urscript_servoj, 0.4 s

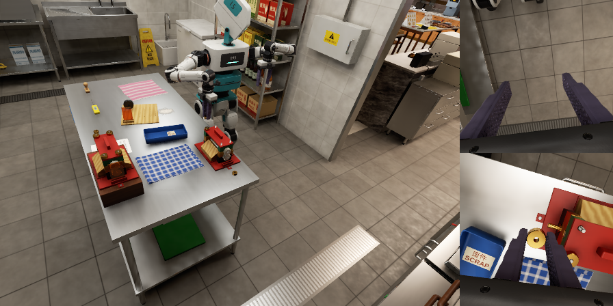R joints 82 59 -65 85 -95 108 -73, 492 -396 184, -1 1 -100, 99 13 -1, 29. L joints 108 36 -81 111 111 -103 80, 372 125 266, 0 0 -100, -1 100 0, 80. Torso joints 394. Base. Camera 1657 -1066 1005, -62 47 -63, 54 84 10
servoj([1.4292, 1.0287, -1.1277, 1.4864, -1.6642, 1.8872, -1.2704]) # right
rq_move(198) # right
servoj([1.8792, 0.6287, -1.4051, 1.9454, 1.9411, -1.7928, 1.3879]) # left
rq_move(95) # left
set_torso([0.394])
set_base([0.000, 0.000, 0.0000])

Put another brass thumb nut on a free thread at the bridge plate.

servoj([1.5083, 0.8889, -1.2033, 1.2516, -1.7148, 1.8558, -1.7464]) # right
rq_move(255) # right
servoj([1.8801, 0.6290, -1.4039, 1.9447, 1.9433, -1.7937, 1.3878]) # left
